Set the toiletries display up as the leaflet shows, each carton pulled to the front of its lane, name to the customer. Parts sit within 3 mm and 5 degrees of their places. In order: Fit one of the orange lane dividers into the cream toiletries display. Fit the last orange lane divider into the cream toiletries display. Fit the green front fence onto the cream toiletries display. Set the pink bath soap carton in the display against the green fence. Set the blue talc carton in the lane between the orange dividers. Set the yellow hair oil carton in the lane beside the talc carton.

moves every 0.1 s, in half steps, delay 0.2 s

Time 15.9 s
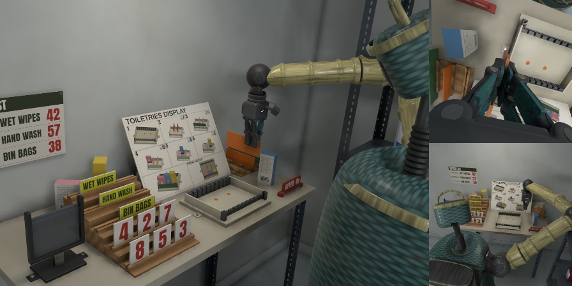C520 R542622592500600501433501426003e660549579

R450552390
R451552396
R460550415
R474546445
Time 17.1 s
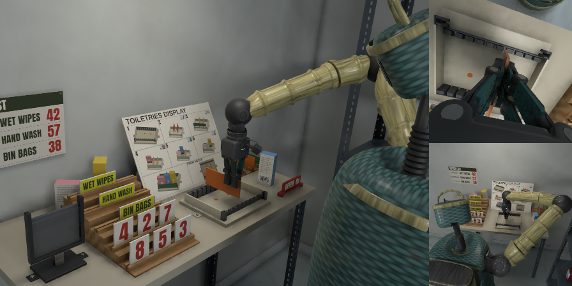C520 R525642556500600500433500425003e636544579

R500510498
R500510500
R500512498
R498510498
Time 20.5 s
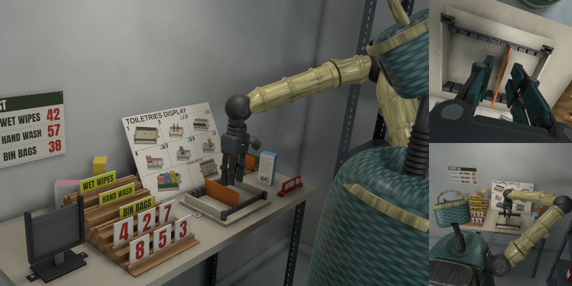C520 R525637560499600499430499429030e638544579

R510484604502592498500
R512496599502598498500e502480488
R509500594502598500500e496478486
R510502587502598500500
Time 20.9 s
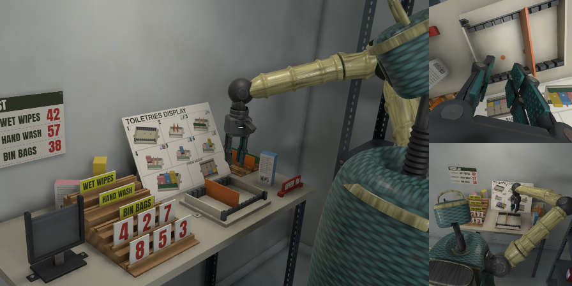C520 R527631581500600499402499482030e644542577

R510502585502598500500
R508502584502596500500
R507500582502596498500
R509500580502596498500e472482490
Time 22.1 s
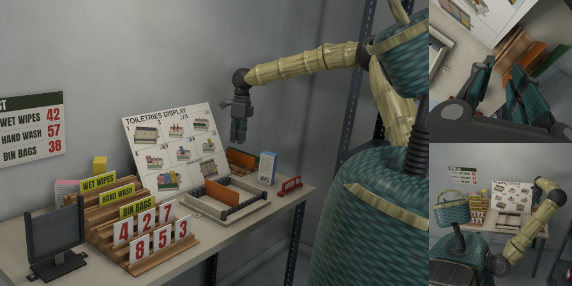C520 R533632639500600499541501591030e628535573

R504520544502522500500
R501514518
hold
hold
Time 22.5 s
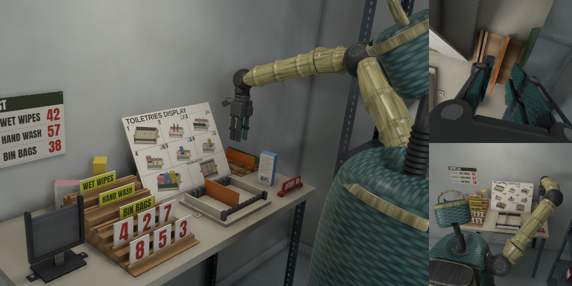C520 R535635653500600499567500574030e620541576

hold
R507514491
R514530484
R518546481
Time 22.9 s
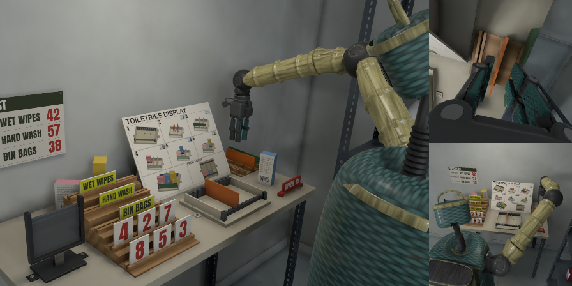C520 R535636653500600500567500575030e620541576

R516556482
R508558487
R503554494
R500540498e491512507
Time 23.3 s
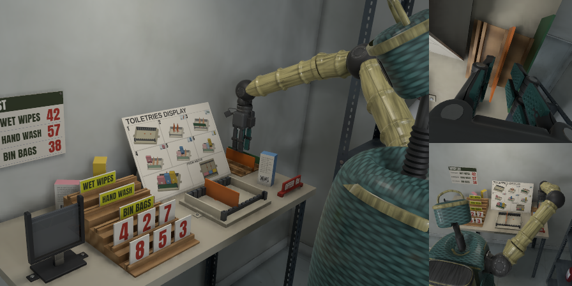C520 R538646650500600500567500575030e623542577

R500526500e492506503
R500512498
R500504498
hold
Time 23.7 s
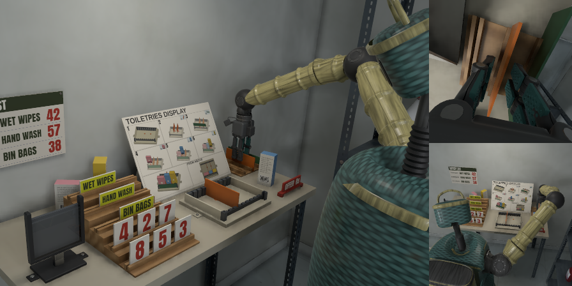C520 R539654650500600500567500575030e622545579

hold
R500498498500500500470
hold
hold
hold
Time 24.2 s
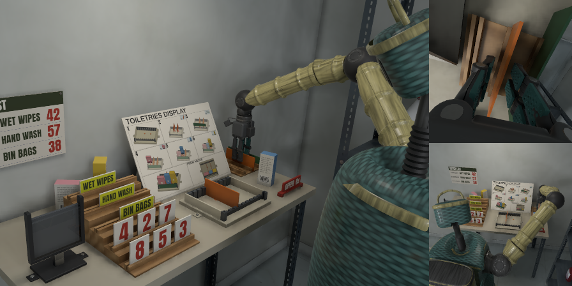C520 R539655649500600500567500575026e622546579

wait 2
R498496500
R498484500
R500468498
R500444498
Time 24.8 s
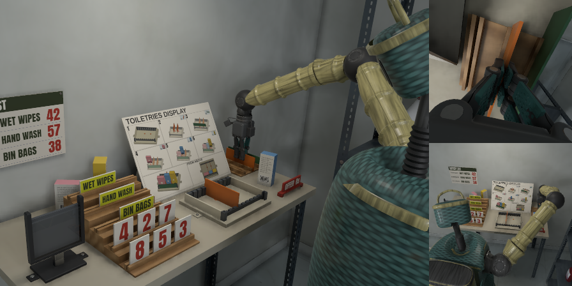C520 R539654650500600500567500575003e622546579

R500422498
R500400498e511462476
R499388494e510456470
R497388478e512454468
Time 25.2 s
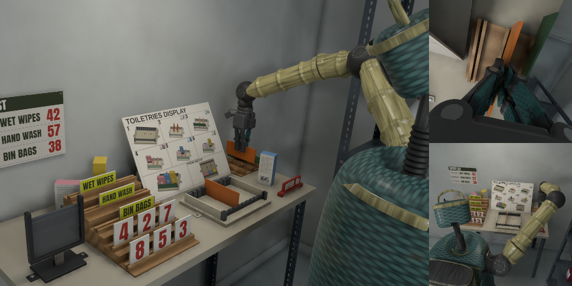C520 R539644650500600500567500575003e624541577

R494404460e515452466
R489434435
R486466411
R486498397
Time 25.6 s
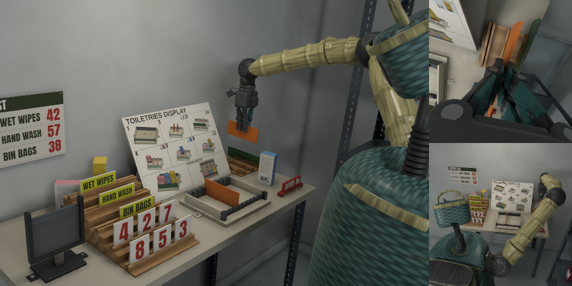C520 R538621645500600500567500575003e627531570

R484520387
R484532383e507464467
R482536383e499466466
R482534385e496470470
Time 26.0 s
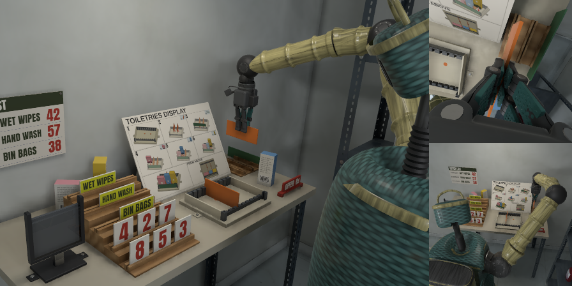C520 R535619624500600501566499575003e631522563

R482536385e492472471
R484538385e486474470
R484540387e480476471
R484544397
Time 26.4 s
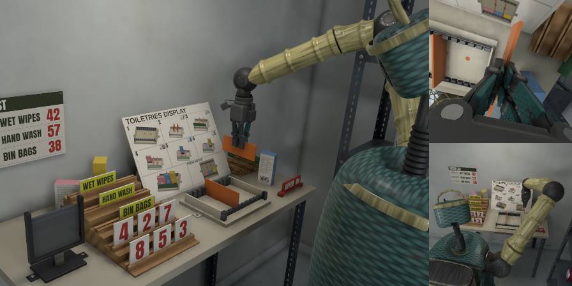C520 R532627600500600501567499575003e630515556

R488550411
R492550443
R496542472
R499524492
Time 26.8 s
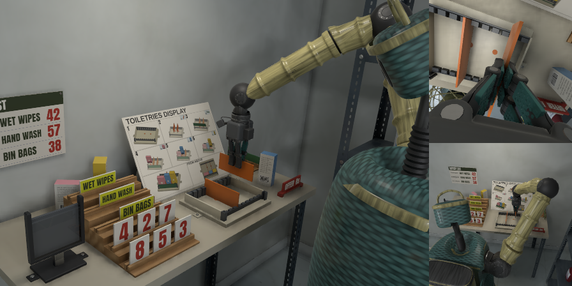C520 R529636577501600501567499575003e624510550

hold
hold
hold
R498500500
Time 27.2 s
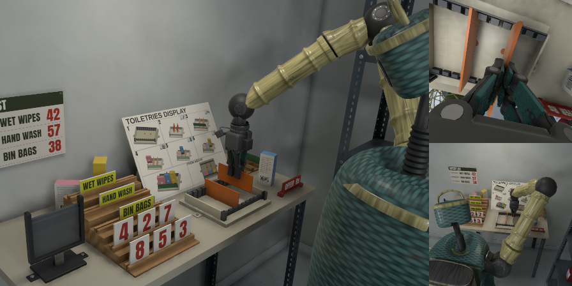C520 R529642574500600500567500575003e621512551

R500504500
R502508498
R502510498
R500512498
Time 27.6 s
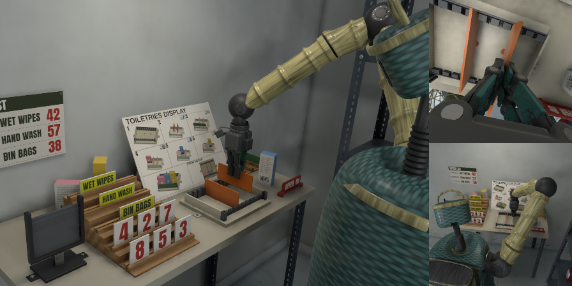C520 R529643574500600500566500575003e621512551

R500512500
R500510500
R500510500
R498510502
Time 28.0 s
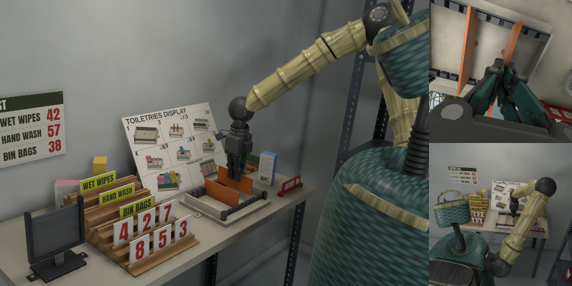C520 R529645574500600500566500575003e620512551

R496510503
R496510503
R498510500
R498510500
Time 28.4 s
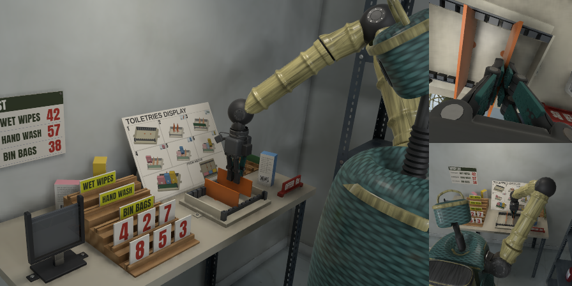C520 R528647574500600500566500575003e619513552

R498512500
R498512500e488502500
R498512500
R500512500
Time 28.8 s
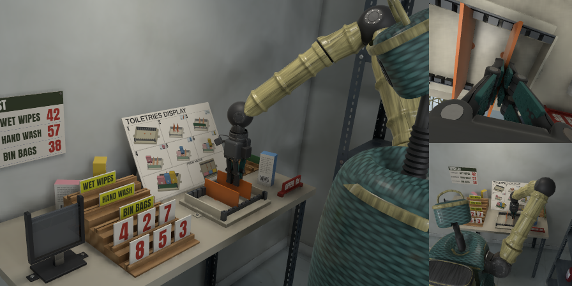C520 R528650574500600500567500575003e618514553

R500510500
R500510498
R498506498
hold
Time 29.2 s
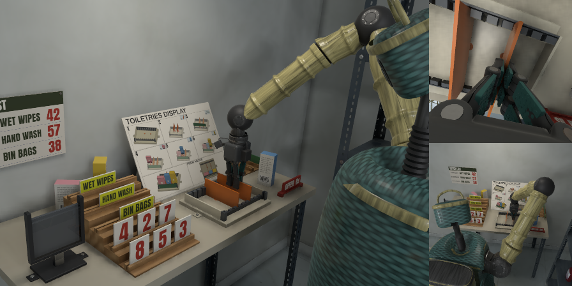C520 R528652574500600500567500575003e616515553

hold
R500500500
hold
hold
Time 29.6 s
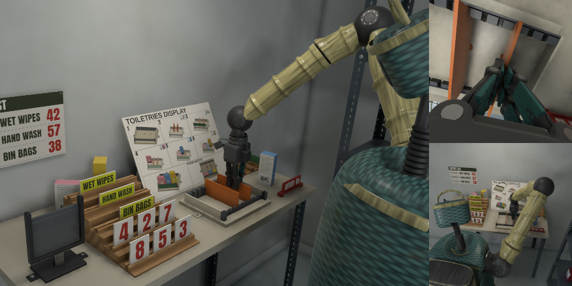C520 R528653574500600500567500575003e616515554

hold
R498500500500500500524
hold
hold
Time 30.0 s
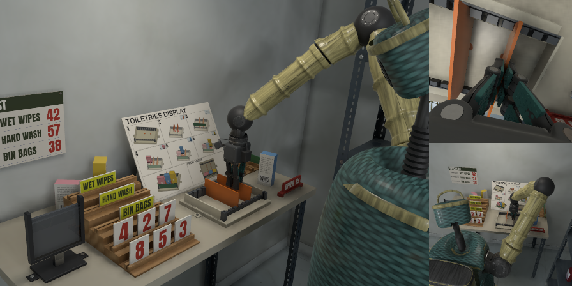C520 R528653574500600500567500575003e616515554

hold
R502498498
R500484498
R500464500
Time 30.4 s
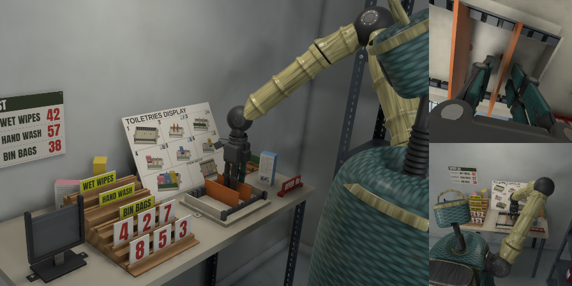C520 R528653574500600500567500575030e616515554

R501438510
R503420524
R505424552e540492498
R509442578e530506512
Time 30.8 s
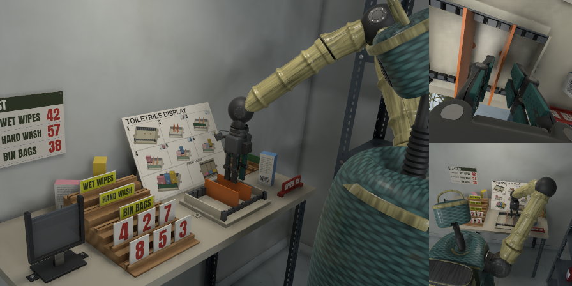C520 R528643576500600500567500575030e620513552

R510468602e520524529
R512492615e510538539
R513506621e502544544
R513510621e496546545
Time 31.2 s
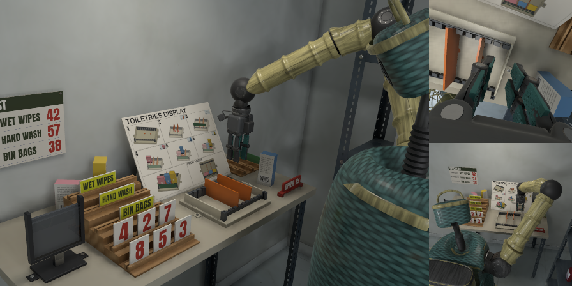C520 R530632594500600500566500575030e628514555

R513510621
R513512619
R513512619
R511510622
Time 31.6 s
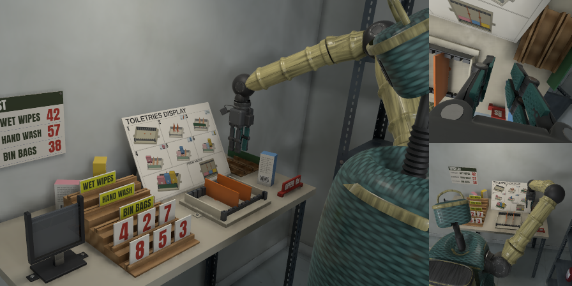C520 R533634620500600499567501575030e628524565

R511510622e473554536
R513512619
R512510615
R511510608
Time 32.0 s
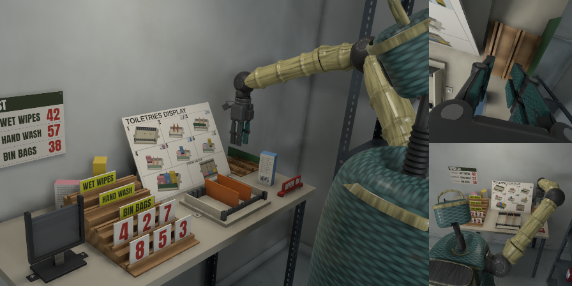C520 R536636646500600499567501575030e624537574

R508508584
R504506556
R500500526
R499500506
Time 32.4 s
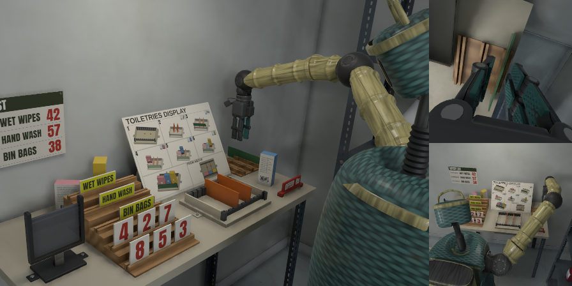C520 R538638667500600499567501575030e617550581

hold
hold
R512510486502502500500
R525524474
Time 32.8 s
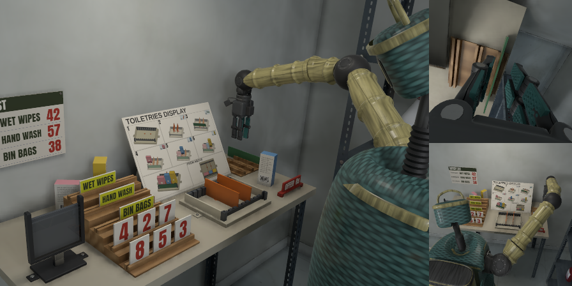C520 R538638669500600500567500575030e616552582

R534538467e538480495
R531548465
R521558475
R510562488
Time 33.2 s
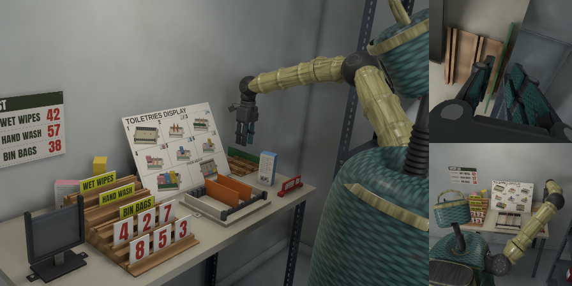C520 R543643665500600501567499574030e621549581

R504552497
R502534498
R500512498
hold
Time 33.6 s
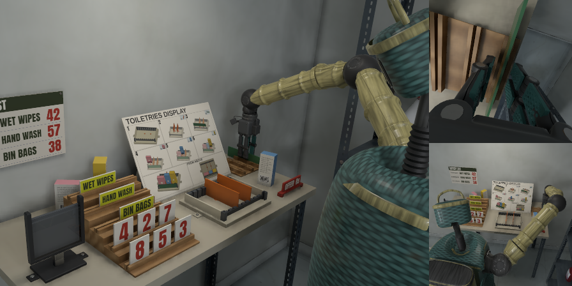C520 R546657662500600500567500574030e624552583

hold
R500500498500500500470
hold
hold
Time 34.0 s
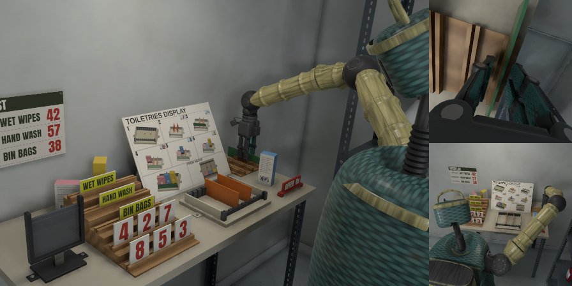C520 R546658662500600500567500574030e624552583

hold
hold
hold
hold
hold
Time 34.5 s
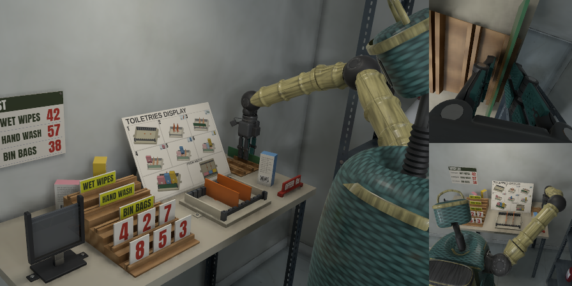C520 R546658662500600500567500574027e624552583

R500490500
R500474500
R500450498
R500424498e505466481
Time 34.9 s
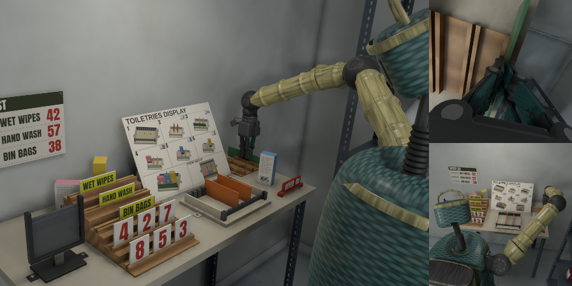C520 R546657662500600500567500574003e624552583

R499402490e507456475
R497384480500502500500e514448470
R496388456500512500500e519436461
R494406426500526500500
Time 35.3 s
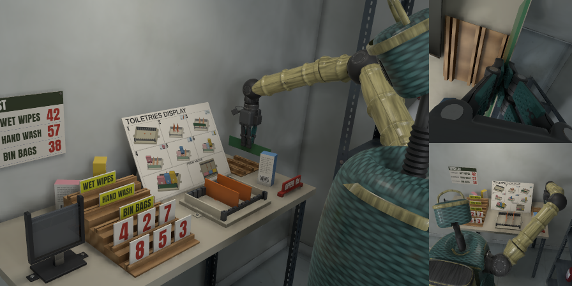C520 R546642661500600500567500574003e626546580

R490434400500538498500
R492464382498546498500
R491484376498552500500e527438448
R490494372498556500500e530448453
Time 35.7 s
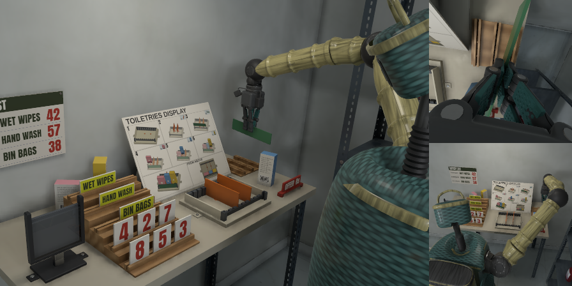C520 R545623647500600501579500561003e631530570

R492496372496560501500e533460463
R490498372496564501500e531466465
R490498372498564500500e523466460
R490498370498564500500e524472466
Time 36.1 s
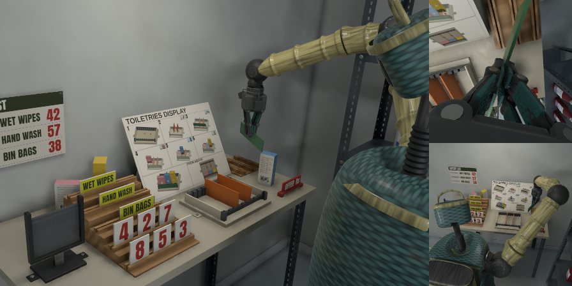C520 R543620620500600501597500524003e638518559

R490496370498562500500e530484482
R490498372498560500500e531492488
R490502372498558500500e523496491
R490504372498554500500e517498494
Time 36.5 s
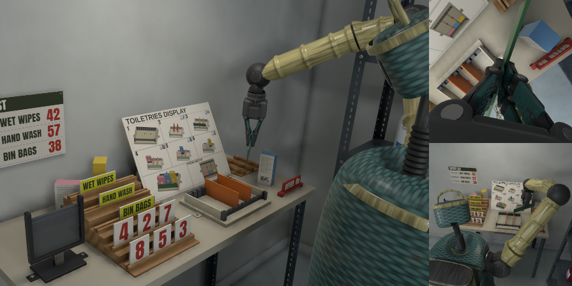C520 R541620593499600501597501478003e643512552

R491520378496546501500e501494494
R491548392496536501500e474486487
R492576416498526500500e450488489
R495596448
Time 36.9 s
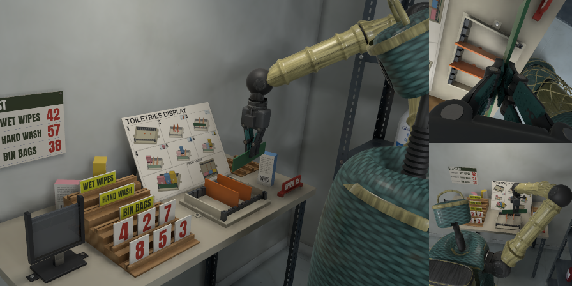C520 R540621566499600501582501442003e646510549

R498596472
R499574492
R500544498
R500516498
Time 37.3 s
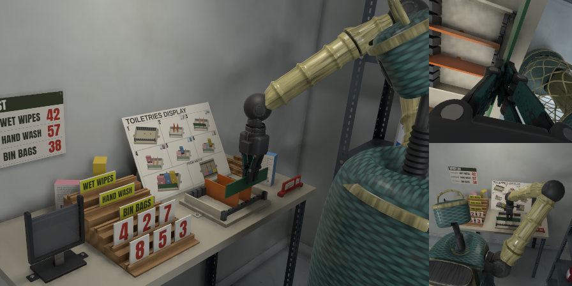C520 R539640554500600501575501433003e635509548

R500502498
hold
hold
R500502500
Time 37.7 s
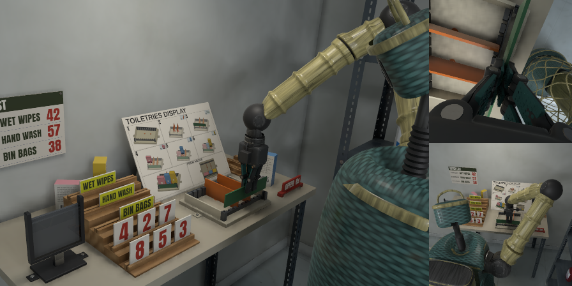C520 R539645554499600501575501433003e631510550

R500506500
R500510500
R500512500
R500512498
R500512498
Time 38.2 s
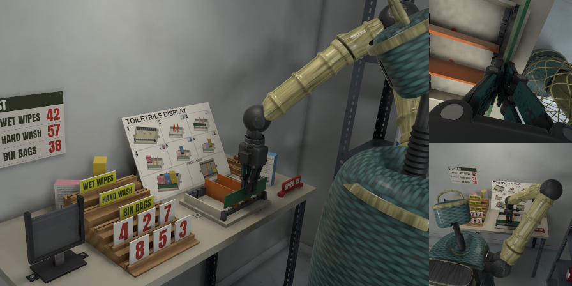C520 R539647554499600500575501433003e631510550

R500510500
R500510500
R500510500
R500512500
